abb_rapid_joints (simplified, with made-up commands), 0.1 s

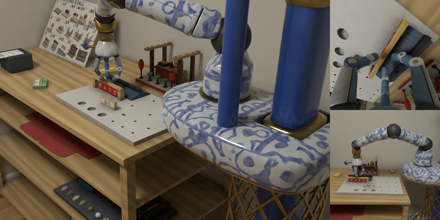R joints -35 69 -59 80 61 65 59, 611 21 83, 0 0 -100, -4 -100 0, 35, tips 0 -26 146, 22 13 147, -21 13 146. Torso joints 590. Base. Camera -598 903 647, 64 -64 -43, -70 -72 1
MoveAbsJ [-35.0,68.9,-58.8,80.5,61.4,65.3,59.0], v10, fine, tool0;
g_MoveTo 34.6;
Set_thumb [0.0,-25.6,146.5];
Set_index [21.7,12.8,146.9];
Set_middle [-21.5,12.9,146.4];
Set_torso [590.0];
Set_base [0.0,0.0,0.0];

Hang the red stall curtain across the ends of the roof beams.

MoveAbsJ [-34.8,69.3,-58.3,80.5,61.7,64.8,58.7], v30, fine, tool0;
Set_thumb [0.0,-25.9,146.7];
Set_index [22.0,13.2,146.8];
Set_middle [-21.6,12.9,146.3];
Set_base [0.1,0.0,0.0];
